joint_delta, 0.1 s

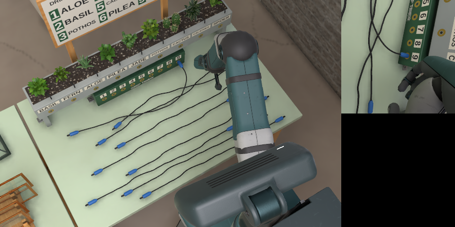R joints 21 58 102 -14 -75, 587 -228 125, 9 -65 -75, 75 54 -38, 14, tips 17 27 106, 17 68 108, 7 44 74. Torso joints 781. Base. Camera -135 363 1684, 36 -20 -91, -50 -87 -1

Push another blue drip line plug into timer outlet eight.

R532542455446615501t500500500i500500500m500500499 B500500500
